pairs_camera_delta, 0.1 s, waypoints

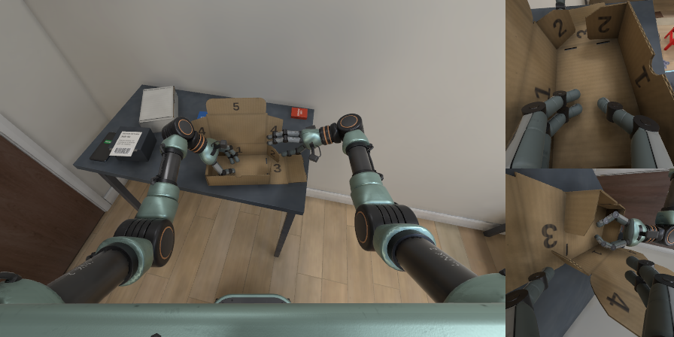R 91 -74 764, -87 19 45, -49 -34 -80, 105, tips 0 -61 146, 12 60 147, -12 60 147. L -73 -12 794, 62 41 67, -12 89 -43, 22, tips 0 20 144, 12 -22 146, -12 -18 145. Base. Head 0 55. Camera 1445, 0 -57 -82

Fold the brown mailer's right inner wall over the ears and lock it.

R: position x=-33 y=+5 z=+1 rotation rx=-0.1 ry=+0.0 rz=+0.0 grip=-1 thumb thumb_x=+0 thumb_y=+0 thumb_z=+0 index index_x=+0 index_y=+0 index_z=+0 middle middle_x=+0 middle_y=+0 middle_z=+0 | L: position x=-1 y=+12 z=+11 rotation rx=-1.2 ry=+0.2 rz=+1.0 grip=+19 thumb thumb_x=+0 thumb_y=+12 thumb_z=+3 index index_x=+0 index_y=+0 index_z=+0 middle middle_x=+0 middle_y=-14 middle_z=+5 | base forward=+0 left=+0 turn_left=+0.0 | head pan=+0.7 tilt=+0.1
